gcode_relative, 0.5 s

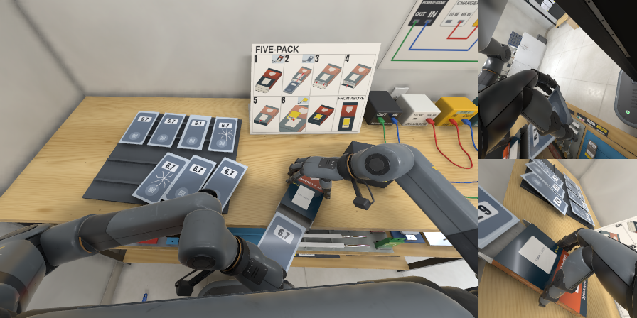R 393 -232 26, 6 -4 -100, 60 80 0, 96, tips 17 -13 122, 29 103 125, 6 100 125, -17 99 121. L 176 -67 18, 22 -22 -95, 64 77 -3, 84, tips 17 4 123, 28 -97 124, 6 -97 125, -13 -42 58. Base. Head -4 53. Camera 124 -5 532, 60 -4 -80, -7 -100 0

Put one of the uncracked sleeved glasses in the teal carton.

T1 G91 G1 X0.0 Y0.0 Z0.0 A0.0 B0.0 C0.0 S83.3
T1 M100 (middle) 0.0 0.0 -0.1
T1 M100 (ring) 0.0 -1.1 -0.3
T2 G91 G1 X50.9 Y-40.7 Z-1.6 A-0.4 B-0.4 C0.0 S68.6
T2 M100 (thumb) -0.5 -5.3 0.1
T2 M100 (index) 0.0 3.5 0.6
T2 M100 (middle) 0.0 1.7 0.0
T2 M100 (ring) 0.1 -1.0 -1.1
